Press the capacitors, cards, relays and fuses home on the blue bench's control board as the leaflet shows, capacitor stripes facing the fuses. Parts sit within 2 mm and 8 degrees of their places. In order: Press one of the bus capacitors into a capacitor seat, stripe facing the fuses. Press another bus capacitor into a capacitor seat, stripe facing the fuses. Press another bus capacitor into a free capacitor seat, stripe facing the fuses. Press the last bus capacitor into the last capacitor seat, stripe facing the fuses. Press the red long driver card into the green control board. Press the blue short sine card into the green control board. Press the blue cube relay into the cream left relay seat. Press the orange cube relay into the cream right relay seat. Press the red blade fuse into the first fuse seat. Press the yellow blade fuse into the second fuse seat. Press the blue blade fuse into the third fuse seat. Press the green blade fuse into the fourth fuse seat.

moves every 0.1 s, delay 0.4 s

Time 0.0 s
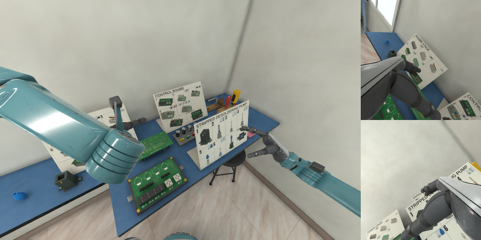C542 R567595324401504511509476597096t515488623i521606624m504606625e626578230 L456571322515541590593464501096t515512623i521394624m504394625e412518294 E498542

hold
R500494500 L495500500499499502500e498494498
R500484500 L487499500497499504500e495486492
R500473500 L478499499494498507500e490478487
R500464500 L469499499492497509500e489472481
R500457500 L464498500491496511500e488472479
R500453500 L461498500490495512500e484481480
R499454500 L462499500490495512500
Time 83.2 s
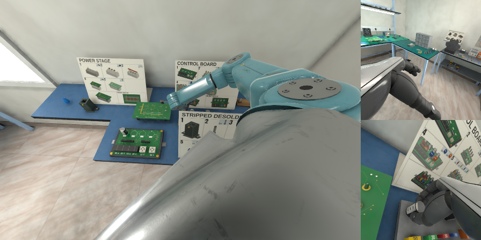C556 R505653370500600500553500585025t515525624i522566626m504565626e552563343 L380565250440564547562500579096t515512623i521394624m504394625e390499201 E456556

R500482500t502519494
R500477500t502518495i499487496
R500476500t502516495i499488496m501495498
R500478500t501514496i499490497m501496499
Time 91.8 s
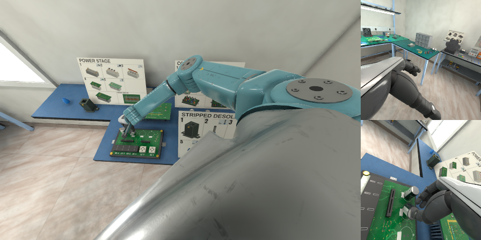C556 R431648334500600500417500555016t515530625i521561625m504562625e512562338 L380565250440564547562500579096t515512623i521394624m504394625e390499201 E456556

hold
hold
R501492500t500495500i500506501m500505500
R501484500500499500500t500489500i501514501m500511500
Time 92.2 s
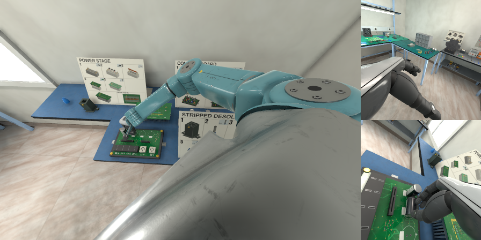C556 R431650333500600500417500555016t515531625i521561625m504562625e512565336 L380565250440564547562500579096t515512623i521394624m504394625e390499201 E456556

R502480499501493499500t500487499i500513500m500513500
R503482498504486498500e502480508
R505486496508480497500
R507490494510476497500
R507494494510474498500
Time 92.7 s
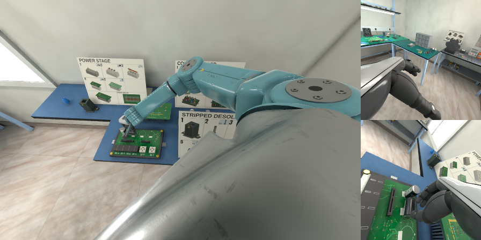C556 R431647333500600500416500555025t515527625i521567626m504567625e513563338 L380565250440564547562500579096t515512623i521394624m504394625e390499201 E456556

R506497495510474499500
R504499496509474501500e502489504
R502501497508473502500
R502501497508473503500
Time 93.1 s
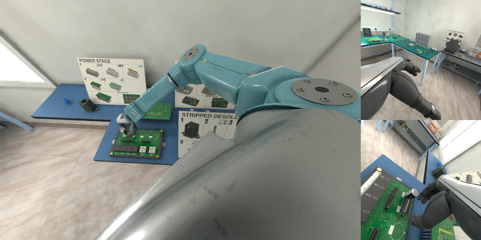C556 R433641332502599511405499530042t515518624i521575625m504576625e515555341 L380566250440564547562500579096t515512623i521394624m504394625e390499201 E456556

R503501498507473503500
R504502498507473504500
R503503500507473504500
R505503500507473504500
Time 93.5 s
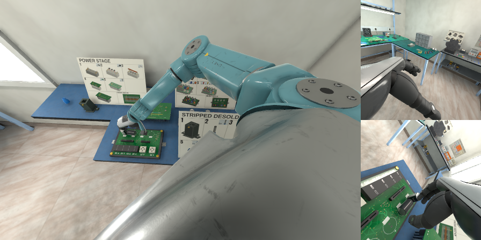C556 R435640331494597524401497490043t515518624i521576625m504576625e516551343 L380566250440564547562500579096t515512623i521394624m504394625e390499201 E456556

R505502501506473505500
R507503502506473505500
R508502502506473505500
R510502502506473505500
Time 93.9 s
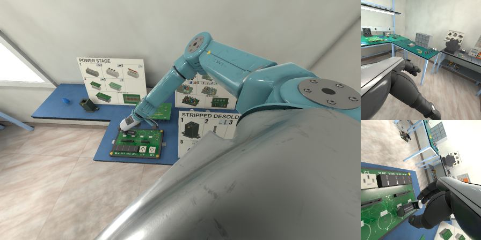C556 R435641330478593530413495451043t515518624i521576625m504576625e518549344 L380565250440564547562500579096t515512623i521394624m504394625e390499201 E456556

R510502503505474505500
R509502503504475504500
R508501503504476503500
R505501502502481502500
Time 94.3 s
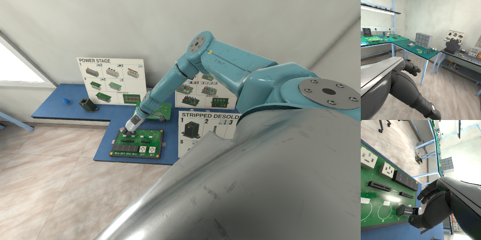C556 R437641331459588525441496420043t515518624i521576625m504576625e520549344 L380566250440564547562500579096t515512623i521394624m504394625e390499201 E456556

R503501502501486501500
R501500501500492500500
hold
R500500500
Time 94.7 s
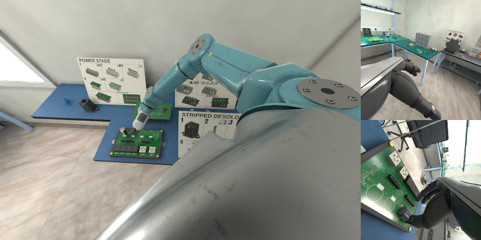C556 R441642331446583513475499403043t515518624i521576625m504576625e520551344 L380566250440564547562500579096t515512623i521394624m504394625e390499201 E456556

hold
R498500500
R491501501500501500500
R484503501500502500500
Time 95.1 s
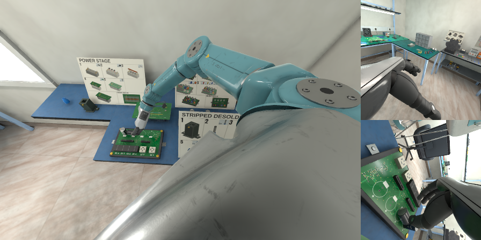C556 R442642332444583506489499401043t515518624i521576625m504576625e518552343 L380566250440564547562500579096t515512623i521394624m504394625e390499201 E456556

R480503501501502500500
R480504501501502500500
R485506501500502500500
R492508501
R497510501
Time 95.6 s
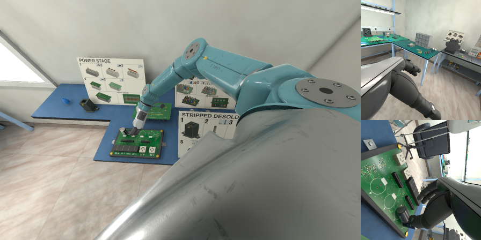C556 R438642332444583507487499401043t515518624i521576625m504576625e516553342 L380566250440564547562500579096t515512623i521394624m504394625e390499201 E456556

R499511500
R500511499
R500510500
R500510501
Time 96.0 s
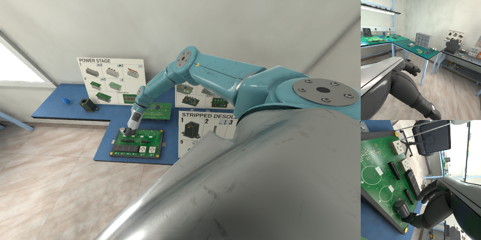C556 R432645333444583508485500401043t515518624i521576625m504576625e510557338 L380566250440564547562500579096t515512623i521394624m504394625e390499201 E456556

R500511500
R500511499
R500511500
R500510500
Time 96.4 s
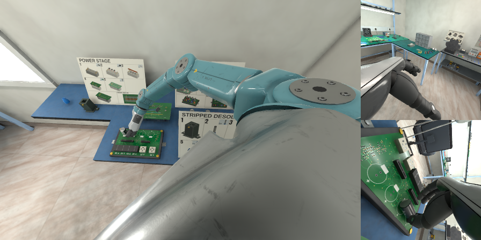C556 R432650333444583508485500401043t515518624i521576625m504576625e509561336 L380566250440564547562500579096t515512623i521394624m504394625e390499201 E456556

R500510500
hold
R500502500
hold
